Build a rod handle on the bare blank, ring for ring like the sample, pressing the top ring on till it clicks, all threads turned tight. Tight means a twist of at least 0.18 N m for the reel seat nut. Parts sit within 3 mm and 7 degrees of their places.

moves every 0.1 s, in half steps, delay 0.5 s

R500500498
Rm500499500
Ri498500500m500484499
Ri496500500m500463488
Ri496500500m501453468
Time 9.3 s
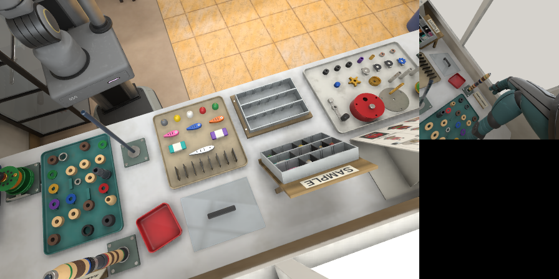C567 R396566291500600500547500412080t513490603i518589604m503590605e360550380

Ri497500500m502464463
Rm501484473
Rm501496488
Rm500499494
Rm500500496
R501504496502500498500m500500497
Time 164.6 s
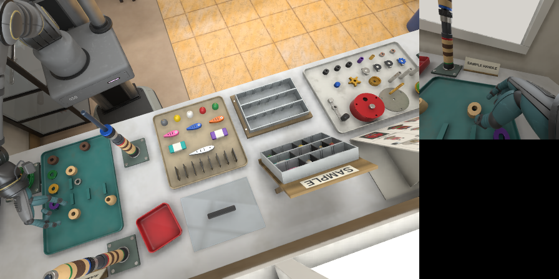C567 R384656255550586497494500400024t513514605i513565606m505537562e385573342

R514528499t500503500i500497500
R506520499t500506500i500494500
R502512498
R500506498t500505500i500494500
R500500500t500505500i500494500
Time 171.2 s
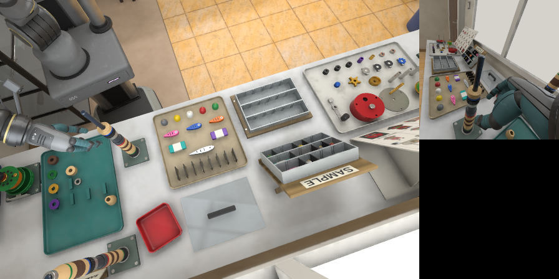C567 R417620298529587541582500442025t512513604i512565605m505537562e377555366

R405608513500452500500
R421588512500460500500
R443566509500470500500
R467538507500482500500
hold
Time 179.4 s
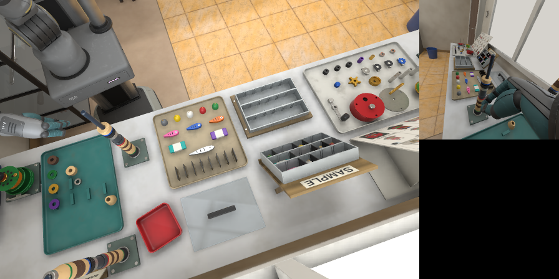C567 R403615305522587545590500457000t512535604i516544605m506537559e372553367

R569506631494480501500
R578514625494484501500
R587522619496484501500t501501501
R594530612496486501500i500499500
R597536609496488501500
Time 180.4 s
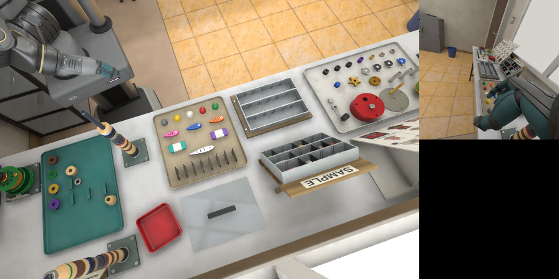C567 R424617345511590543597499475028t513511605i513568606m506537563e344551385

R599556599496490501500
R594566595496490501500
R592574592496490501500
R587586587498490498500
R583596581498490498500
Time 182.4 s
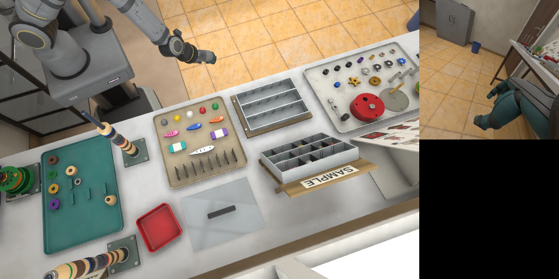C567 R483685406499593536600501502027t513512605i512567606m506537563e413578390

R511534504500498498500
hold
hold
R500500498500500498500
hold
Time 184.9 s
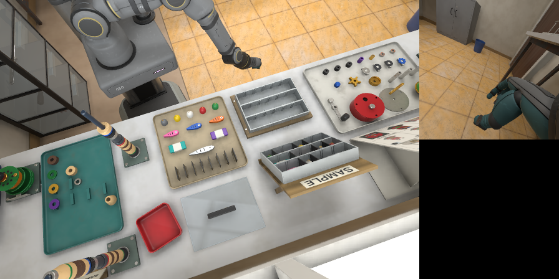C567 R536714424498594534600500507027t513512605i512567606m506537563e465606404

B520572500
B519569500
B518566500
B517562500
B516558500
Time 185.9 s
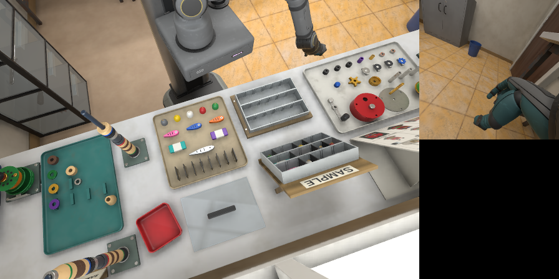C567 R608715440497594534600500507027t513512605i512567606m506537563e537606421

B504518500
B502510500
hold
hold
hold
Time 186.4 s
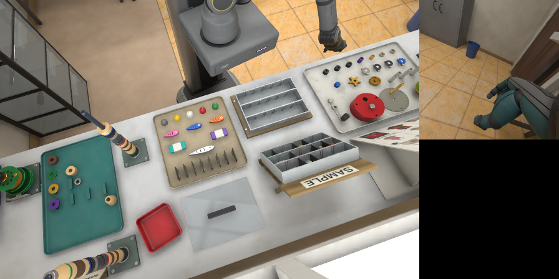C567 R629715445497594534600500507027t513512605i512567606m506537563e560606426

hold
hold
R500502498
R500508498e500510500
R500516498e500518500
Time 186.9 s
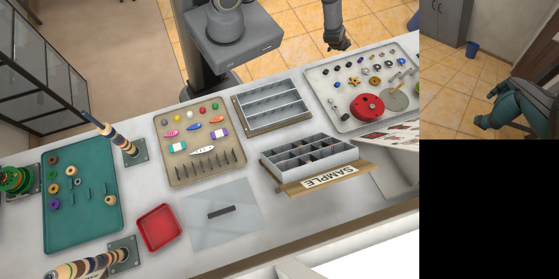C567 R633714446498594534600500507027t513512605i512567606m506537563e565606427

R498526498e500528500
R498534500e500536500
R498542500e500544500
R500550500e500552500
R500558498e500560500
R500568498e502570500
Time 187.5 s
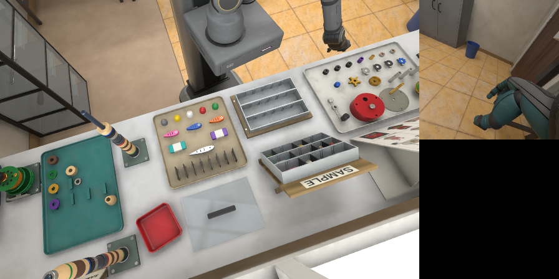C567 R633716446498594534600500507027t513512605i512567606m506537563e565607427

R500566498e502568500
R500562498e500562500
R500554500e500558500
R500556500e500558500
R500554500e500556500
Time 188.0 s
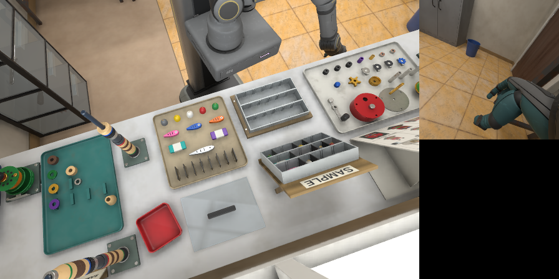C567 R633725446498594534600500507027t513512605i512567606m506537563e565616427

R500552498e500554500
R500554498e500556500
R498552498e500554500
R498552500e500554500
R498552500e500554500
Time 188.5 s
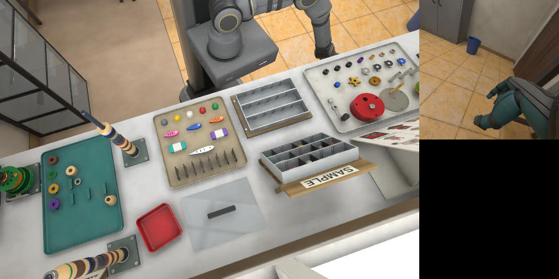C567 R633738446497594534600500507027t513512605i512567606m506537563e565628427

R500556500e500558502
R500550498e500552500
R500548498e500552500
R500552498e500554500
R500552500e500554500
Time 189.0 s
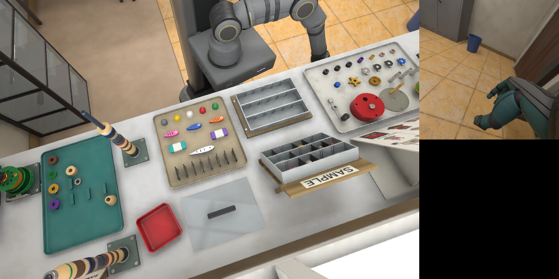C567 R633748446498594534600500507027t513512605i512567606m506537563e565638427

R500552500e500554500
R500552500e500554500
R500550498e500552500
R500548498e500550500
R500548500e500550500
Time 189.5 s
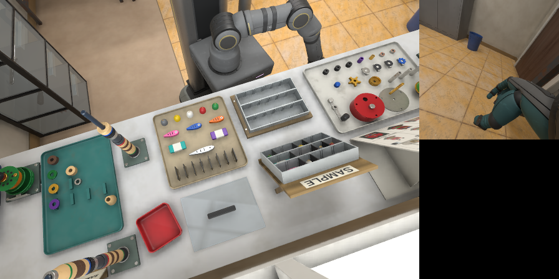C567 R633759446497594534600500507027t513512605i512567606m506537563e565649427

R498546500e500548500
R498548500e500550500
R498550498e500552500
R500554500e500558500
R500558500e500560500
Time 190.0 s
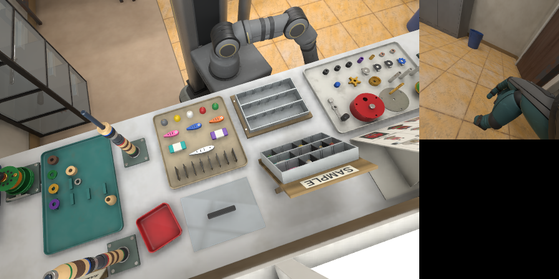C567 R633769446498594534600500507027t513512605i512567606m506537563e565659427

R500558500e500560500
R500558500e500560500
R500556498e500558500
R500556498e500558500
R500556498e500558500
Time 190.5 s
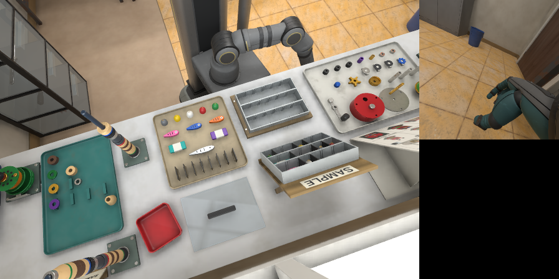C567 R632779446497594534600500507027t513512605i512567606m506537563e565669427

R500554500e500556500
R500552500e500554500
R500550500e500552500
R500550500e500552500
R500550500e500552500
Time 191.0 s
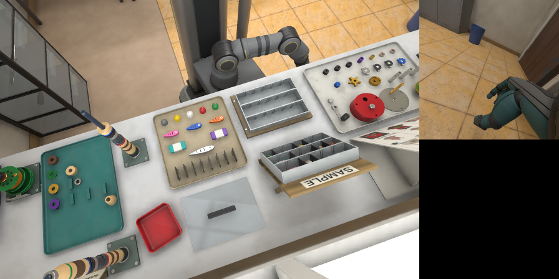C567 R633790446498594534600500507027t513512605i512567606m506537563e565680427

R500550500e500552500
R500548500e500550500
R500548498e500550500
R500546498e500548500
R498542498e500544500
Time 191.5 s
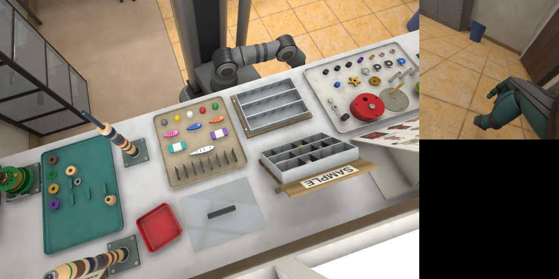C567 R633800446498594534600500507027t513512605i512567606m506537563e565691427

R498534500e498538500
R500526500
R500518500e498520500
hold
hold
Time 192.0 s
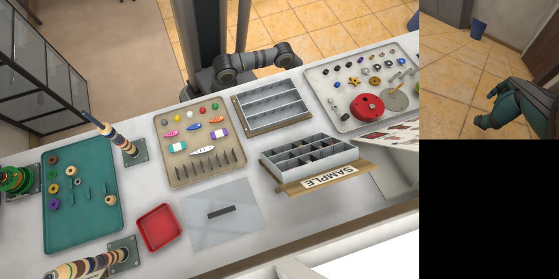C567 R633810446497594534600500507027t513512605i512567606m506537563e565700427

R500500500
hold
hold
R499502496
R494514471495506505500
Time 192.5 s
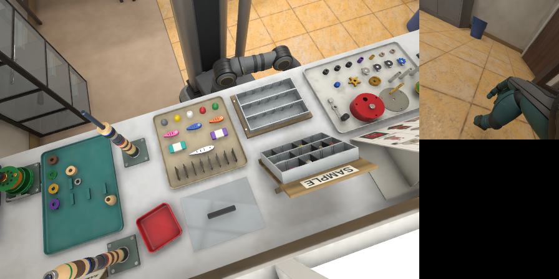C567 R632814446498594534600500507027t513512605i512567606m506537563e565706427

R483538416487516515500
R462570338473534528500e508522439
R429600255460550543500e509538413
R384618184445568554500e503550383
R330620134434580560500e493558361
R276606110425588562500e476568346
R228582116418592561500e456572341
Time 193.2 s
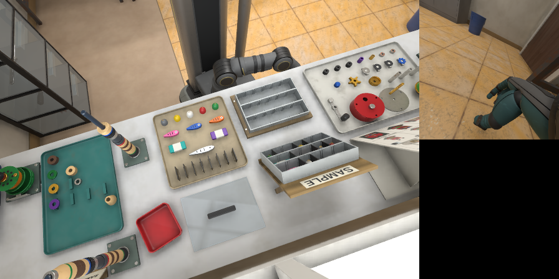C567 R631817440495595531600504503027t513512605i512567606m506537563e565706426

R196552148416588558500e439572347
R189524199416580551500e426570362
R205500257421566544500e419562381
R244486318430552536500e422556405
R295482373444538527500e431544428
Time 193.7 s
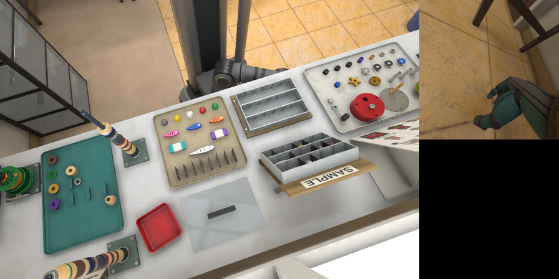C567 R604839376468595502583529451027t513512605i512567606m506537563e565715404

R358484422461524518500e450532453
R418488459476512511500
hold
hold
hold
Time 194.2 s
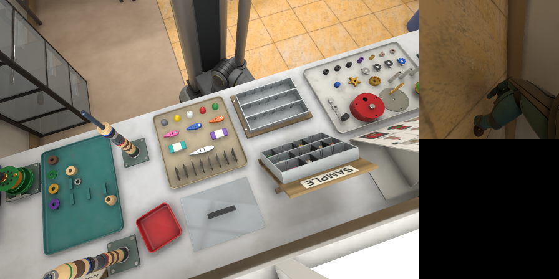C567 R548842322437575481541511409027t513512605i512567606m506537563e552728378

hold
hold
R498506498
R493512497
R482526493
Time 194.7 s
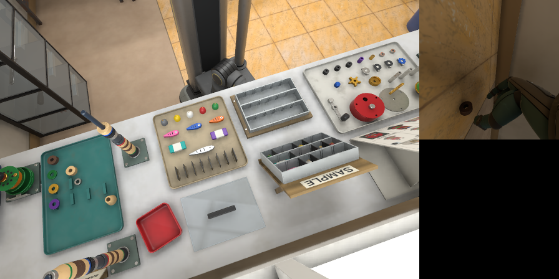C567 R534840315431568476533500406027t513512605i512567606m506537563e546732372

R476536491
R471544489
R471544489502500498500
R476540491
R482534493
R487526494
R489522498
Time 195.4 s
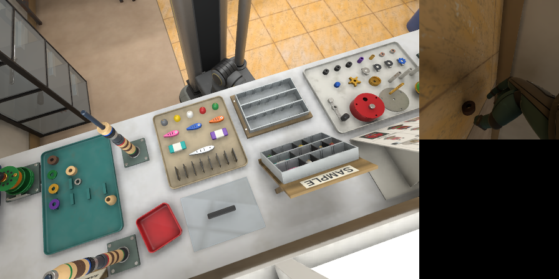C567 R532843314431568476533500406027t513512605i512567606m506537563e544735372

hold
hold
hold
Rt500503500i500497500
R500502500t500505500i500494500
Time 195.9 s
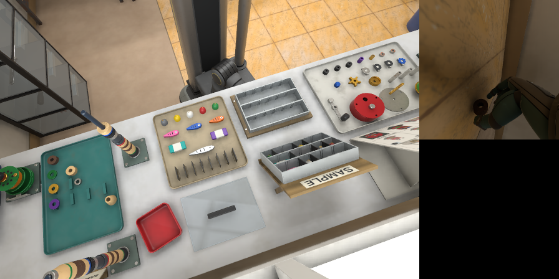C567 R528851312431569476533500406027t513512605i512567606m506537563e540743372

Ri500494500
Rt500505500i500493500
Rt500504500i500493500
Rt500504500i500493500
Rt500500499i501496500
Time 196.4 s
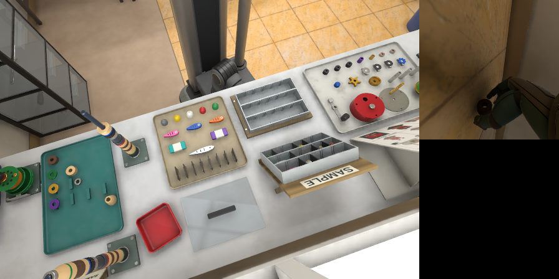C567 R527853312431569476533500406025t513513605i512565606m506537563e539744372

Rt500505499i501494498m500500499
Rt500509498i501491497m500500497
Rt501513498i502489497
Ri501490497m500500497
Rt501513497m500500497
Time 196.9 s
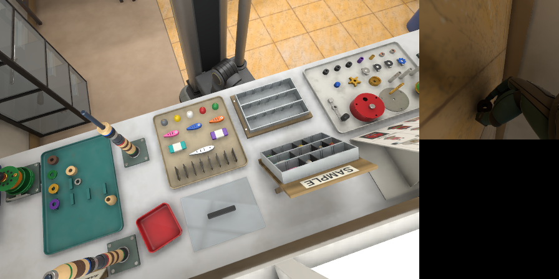C567 R527853312431569476533500406016t513518605i512557606m506537563e539745372

Rt501512497i501489497
Rm500500497
R500498500
R500486500
R502470500t501511498m500500498
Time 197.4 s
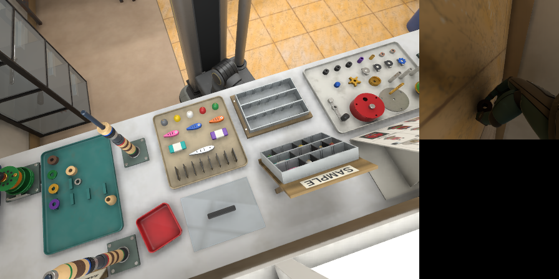C567 R527853312431569476533500406015t513519605i513556605m506537559e539745372

R511448502
R522432506
R526432509m500501498
R526442509
R518462507
R511478504
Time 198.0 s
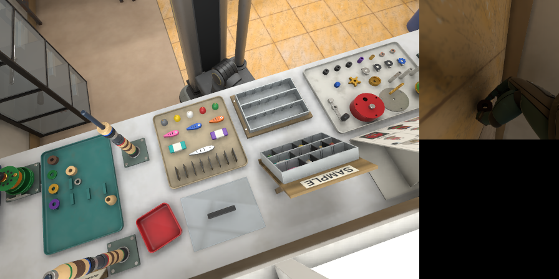C567 R527851312431569476533500406014t513519604i512556605m506537555e540743372

hold
hold
hold
hold
R515494501500496500500
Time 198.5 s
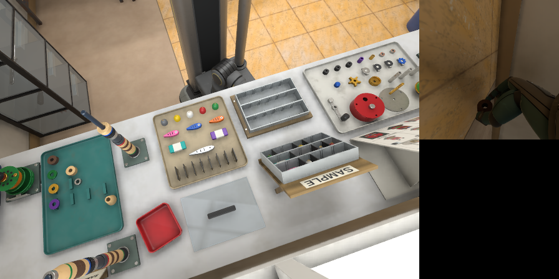C567 R531840313432569476533500406015t513519605i512556605m506538553e545731371

R533488504500492498500
R567478507499486496500
R594468510498480492500
R617460514500476490500
R629456515500472490500
R634454520500472490500
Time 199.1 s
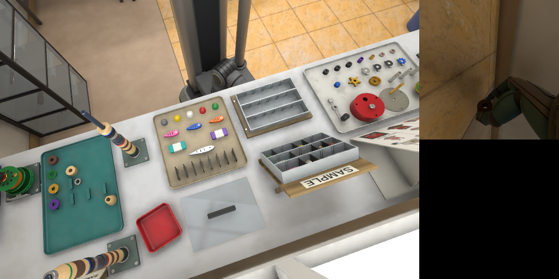C567 R532839314431569476534500406015t513519605i512556605m506538553e545730371

R636454526500470490500
R635454532500472490500
R634454537500472488500
R631454541500472490500
R623458545500474490500
